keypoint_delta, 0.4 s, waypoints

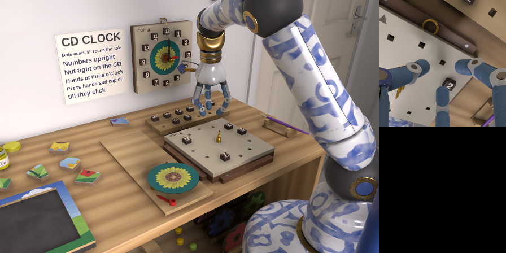R 72 401 888, 5 100 3, 80 -6 59, 36, tips 0 -27 146, 23 13 147, -22 13 146. Base. Camera 489, 1 46 89, 100 -3 0

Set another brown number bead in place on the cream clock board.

R408512548489496494483503488t500500500i500500500m500500500 B500500500
